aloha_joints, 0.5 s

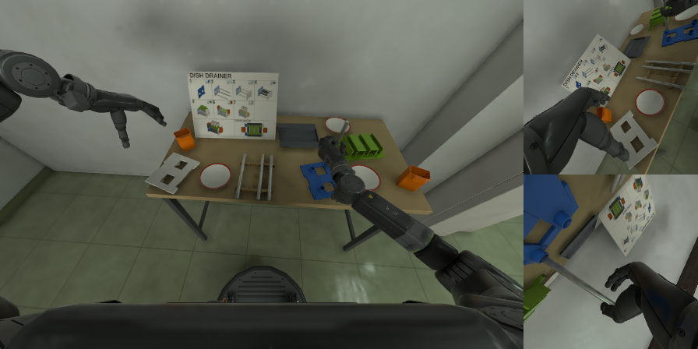R joints 22 45 -43 106 -44 -39 -1, 571 -282 168, 82 -57 0, 57 82 -3, 29, tips 15 25 124, 24 68 125, 7 69 125, -10 41 61, -22 41 54. L joints 99 74 -88 101 99 -62 -9, 479 340 292, 0 0 -100, -82 58 0, 96, tips 15 12 123, 21 -106 124, 4 -106 125, -13 -107 122, -28 -104 102. Torso joints 307. Base. Head 0 52. Camera 81 1 629, 59 0 -81, 0 -100 0
[1.726, 1.293, -1.530, 1.766, 1.732, -1.078, -0.154, 1.00, 0.015, 0.012, 0.123, 0.021, -0.106, 0.124, 0.004, -0.106, 0.125, -0.013, -0.107, 0.122, -0.028, -0.104, 0.102, 0.379, 0.786, -0.755, 1.852, -0.760, -0.687, -0.026, 0.30, 0.015, 0.025, 0.124, 0.024, 0.068, 0.125, 0.007, 0.069, 0.125, -0.010, 0.041, 0.061, -0.022, 0.041, 0.054, 0.307, 0.000, 0.000, 0.000, 0.001, 0.906]

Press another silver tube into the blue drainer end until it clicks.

[1.726, 1.293, -1.530, 1.766, 1.732, -1.078, -0.154, 1.00, 0.015, 0.012, 0.123, 0.021, -0.106, 0.124, 0.004, -0.106, 0.125, -0.013, -0.107, 0.122, -0.028, -0.104, 0.102, 0.335, 0.793, -0.767, 1.969, -0.750, -0.778, -0.080, 0.32, 0.015, 0.025, 0.124, 0.024, 0.070, 0.126, 0.007, 0.070, 0.125, -0.010, 0.040, 0.065, -0.022, 0.040, 0.058, 0.307, 0.000, 0.000, 0.000, -0.001, 0.904]
